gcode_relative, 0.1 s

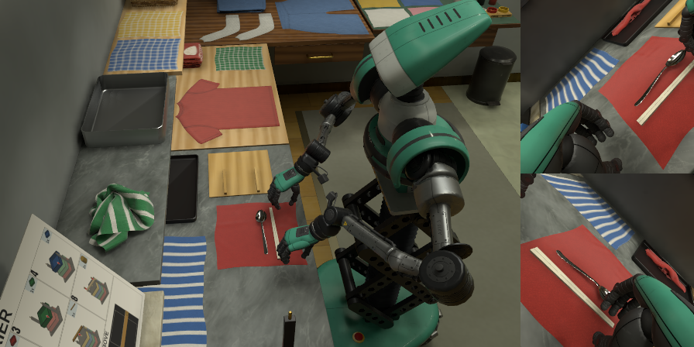R 372 -44 66, 3 0 -100, 98 20 3, 31, tips 15 24 124, 21 70 125, 4 69 125, -13 71 122, -28 72 109. L 366 194 94, 0 -1 -100, -98 22 -1, 31, tips 15 -24 125, 21 -69 126, 4 -70 125, -12 -70 122, -28 -72 109. Base. Camera 538 1084 1210, -6 -75 -66, -100 8 0

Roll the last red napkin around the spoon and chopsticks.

T1 G91 G1 X0.0 Y0.0 Z0.0 A0.0 B0.0 C0.0 S31.2
T2 G91 G1 X0.0 Y0.0 Z0.0 A0.0 B0.0 C0.0 S30.7
